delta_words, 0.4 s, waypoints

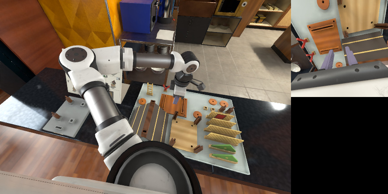R 160 480 363, 0 100 0, -24 0 -97, 36. Base. Head 8 52. Camera 650, 0 79 61, 100 0 0

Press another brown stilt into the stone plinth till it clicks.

R right 147 down 24 away 7 tipaway 0 B500500500
